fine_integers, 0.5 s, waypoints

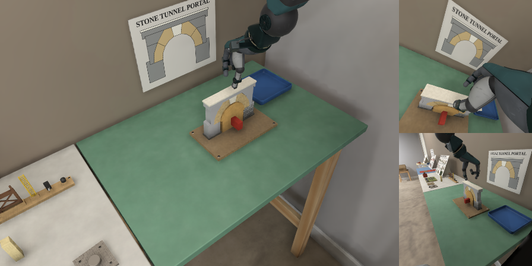R 485 -353 177, 15 9 -98, 57 -82 1, 26, tips 15 18 125, 15 75 125, 6 43 74. Base. Camera 360 356 655, 22 -69 -69, -97 -25 -5
48517,-35254,17677,-29436,-9226,-2669,2586,1527,1832,12483,1530,7538,12512,577,4297,7406,0,0,0

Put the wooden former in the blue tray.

48639,-35211,17694,-29434,-9229,-2666,2583,1545,1841,12485,1530,7508,12479,572,4313,7379,7624,603,1396
